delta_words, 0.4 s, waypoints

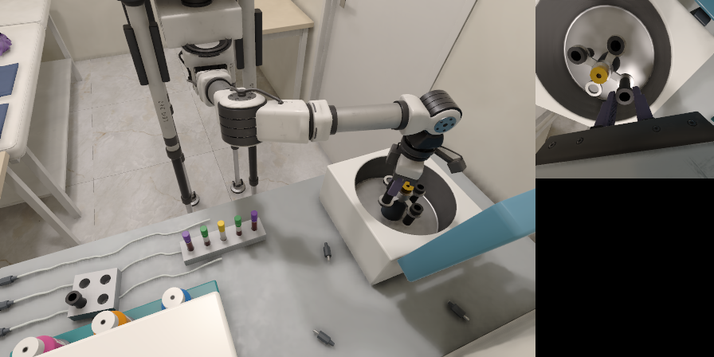R 327 570 454, 0 100 1, -40 1 -92, 28. Base. Camera 775, 2 77 64, 100 -3 0

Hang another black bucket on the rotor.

R down 42 near 1 close 10 B500500500
